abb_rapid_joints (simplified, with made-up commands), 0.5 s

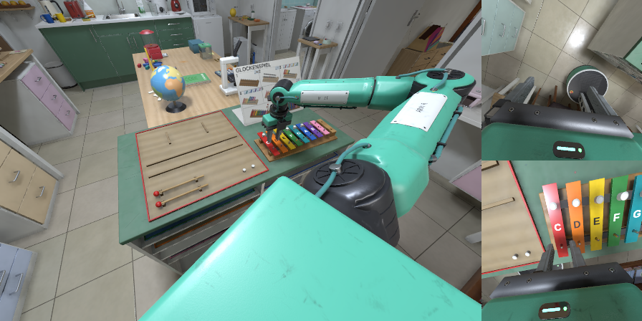R joints 54 100 -65 115 -90 78 40, 390 -563 99, 0 -1 -100, -38 -92 1, 32. L joints -6 115 18 114 117 -90 29, 442 445 318, 0 0 -100, 0 -100 0, 110. Torso joints 570. Base. Head -46 48. Camera 107 -57 579, 46 -48 -75, -72 -69 0
T_ROB_R: MoveAbsJ [53.6,99.6,-64.7,115.5,-90.1,77.8,39.7], v10, fine, tool0;
T_ROB_R: g_MoveTo 32.2;
T_ROB_L: MoveAbsJ [-6.4,114.7,18.4,113.8,116.9,-89.8,29.2], v10, fine, tool0;
T_ROB_L: g_MoveTo 110.0;
Set_torso [569.6];
Set_base [0.0,0.0,0.0];
Set_head [-46.3,48.1];

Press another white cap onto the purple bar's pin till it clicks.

T_ROB_R: MoveAbsJ [51.6,88.8,-62.3,126.1,-97.4,81.9,60.1], v300, fine, tool0;
T_ROB_L: MoveAbsJ [-6.3,114.7,18.4,113.8,117.0,-89.9,29.2], v10, fine, tool0;
